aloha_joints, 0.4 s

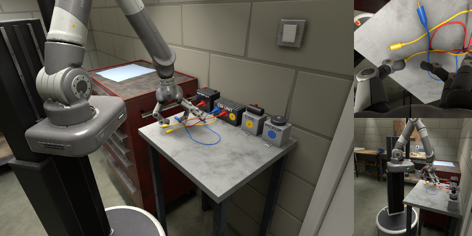R joints -81 22 -31 136 4 27 19, 309 277 892, 11 -5 -99, 95 29 9, 35, tips 0 -30 158, 30 125 157, 0 28 160, -30 123 158. Torso joints 769. Base. Camera 535 -512 1356, -23 85 -47, 97 23 -5
[-1.422, 0.382, -0.535, 2.377, 0.064, 0.475, 0.339, 0.23, 0.000, -0.030, 0.158, 0.030, 0.125, 0.157, 0.000, 0.028, 0.160, -0.030, 0.123, 0.158, 0.769, 0.000, 0.000, 0.000]

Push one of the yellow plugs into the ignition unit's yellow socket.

[-1.479, 0.414, -0.622, 2.391, 0.167, 0.548, 0.631, 0.22, 0.000, -0.030, 0.157, 0.030, 0.125, 0.157, 0.000, 0.027, 0.160, -0.030, 0.124, 0.157, 0.769, 0.000, 0.000, 0.000]
